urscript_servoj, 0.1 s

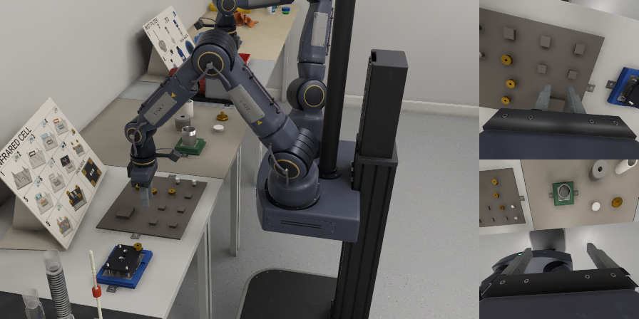R joints -26 -1 -1 105 -18 85 28, 329 -174 314, 0 0 -100, 0 -100 0, 110. L joints -11 36 -18 102 -14 42 14, 467 233 62, 0 0 -100, -11 99 0, 33. Torso joints 481. Base. Camera -25 1389 900, 17 -85 -50, -98 -20 1
servoj([-0.4524, -0.0226, -0.0130, 1.8314, -0.3176, 1.4917, 0.4902]) # right
rq_move(0) # right
servoj([-0.1948, 0.6304, -0.3119, 1.7859, -0.2523, 0.7394, 0.2367]) # left
rq_move(179) # left
set_torso([0.481])
set_base([0.000, 0.000, 0.0000])

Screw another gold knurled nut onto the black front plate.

servoj([-0.3519, 0.7019, -0.4269, 1.7556, -0.1211, 0.7387, 0.7149]) # left
set_base([0.000, 0.000, -0.0002])
